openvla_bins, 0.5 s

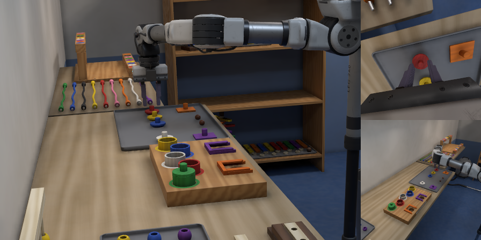R -95 -60 1979, 4 97 24, 99 -8 14, 33. Base. Camera 481, -5 -97 -25

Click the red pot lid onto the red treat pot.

129 136 130 128 128 128 78 128 128 128
